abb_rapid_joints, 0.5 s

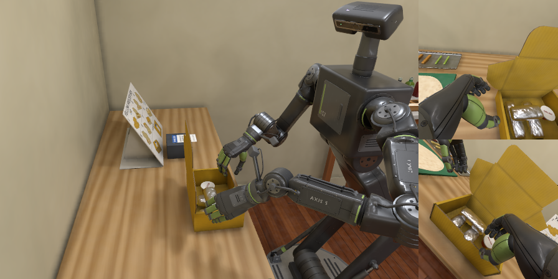R joints 22 14 -43 123 2 -89 33, 437 -28 916, 16 4 -99, 95 26 17, 33, tips 16 23 124, 21 71 125, 4 71 125, -13 71 122, -28 74 109. L joints 53 63 -63 110 59 -42 79, 519 196 959, 7 -65 -76, -97 -23 10, 64, tips 15 -7 125, 21 -86 126, 4 -86 125, -12 -86 122, -27 -88 109. Torso joints 453. Base. Camera 686 914 1565, -15 -87 -47, -99 16 2
T_ROB_R: MoveAbsJ [22.0,13.9,-42.6,123.4,1.5,-89.1,33.2], vmax, fine, tool0;
T_ROB_R: g_MoveTo 33.0;
T_ROB_R: Set_thumb [15.5,23.1,124.3];
T_ROB_R: Set_index [21.3,71.1,125.3];
T_ROB_R: Set_middle [4.0,71.0,125.1];
T_ROB_R: Set_ring [-12.6,71.3,121.7];
T_ROB_R: Set_little [-27.5,73.8,109.1];
T_ROB_L: MoveAbsJ [52.7,63.2,-63.2,109.9,58.7,-41.9,78.6], vmax, fine, tool0;
T_ROB_L: g_MoveTo 63.9;
T_ROB_L: Set_thumb [14.8,-7.3,124.8];
T_ROB_L: Set_index [21.0,-86.3,125.6];
T_ROB_L: Set_middle [4.0,-86.1,125.4];
T_ROB_L: Set_ring [-12.2,-86.3,121.8];
T_ROB_L: Set_little [-27.1,-88.4,109.4];
Set_torso [453.4];
Set_base [0.0,0.0,0.0];

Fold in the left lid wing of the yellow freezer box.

T_ROB_R: MoveAbsJ [25.2,10.2,-50.2,119.8,-2.4,-90.2,39.0], vmax, fine, tool0;
T_ROB_R: g_MoveTo 32.9;
T_ROB_R: Set_thumb [15.4,23.0,124.3];
T_ROB_R: Set_index [21.3,71.3,125.2];
T_ROB_R: Set_middle [4.0,70.7,125.1];
T_ROB_R: Set_ring [-12.7,71.7,121.7];
T_ROB_R: Set_little [-27.5,73.7,109.1];
T_ROB_L: MoveAbsJ [47.6,62.7,-59.9,91.9,92.7,-25.0,56.3], vmax, fine, tool0;
T_ROB_L: g_MoveTo 64.3;
T_ROB_L: Set_thumb [14.9,-6.9,124.8];
T_ROB_L: Set_index [21.0,-86.9,125.6];
T_ROB_L: Set_middle [4.0,-86.5,125.4];
T_ROB_L: Set_ring [-12.2,-86.8,121.7];
T_ROB_L: Set_little [-27.1,-87.6,109.6];
